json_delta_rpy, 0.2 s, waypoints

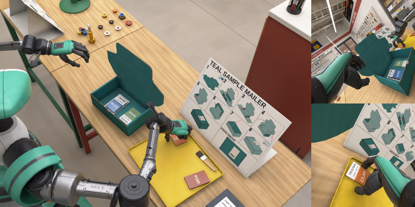R 616 -292 838, 1 0 -100, 94 -33 1, 69, tips 15 5 124, 24 89 125, 7 89 125, -10 40 66, -22 39 60. L 490 174 1036, 44 -35 -82, -64 52 -57, 37, tips 15 -21 124, 21 -73 125, 4 -73 125, -12 -73 121, -27 -75 109. Base. Camera 20 -780 2048, 43 44 -79, 72 -69 0

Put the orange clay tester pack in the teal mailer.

{"right": {"position": {"x": -0.4, "y": -0.6, "z": -3.9}, "rotation": {"roll": -0.1, "pitch": 0.1, "yaw": 0.0}, "grip": 0.65, "thumb": {"thumb_x": 0.0, "thumb_y": 6.0, "thumb_z": 0.0}, "index": {"index_x": 0.0, "index_y": -6.0, "index_z": 0.0}, "middle": {"middle_x": 0.0, "middle_y": -6.0, "middle_z": 0.0}, "ring": {"ring_x": 0.0, "ring_y": 0.0, "ring_z": -0.1}, "little": {"little_x": 0.2, "little_y": 0.0, "little_z": 0.0}}, "left": {"position": {"x": 0.9, "y": -0.2, "z": -0.5}, "rotation": {"roll": 0.0, "pitch": 0.1, "yaw": 0.0}, "grip": 0.39, "thumb": {"thumb_x": -0.3, "thumb_y": 0.1, "thumb_z": 0.0}, "index": {"index_x": 0.7, "index_y": -0.6, "index_z": 0.0}, "middle": {"middle_x": 0.0, "middle_y": -0.2, "middle_z": -0.2}, "ring": {"ring_x": 0.0, "ring_y": 0.4, "ring_z": 0.0}, "little": {"little_x": -0.1, "little_y": 0.4, "little_z": 0.0}}}
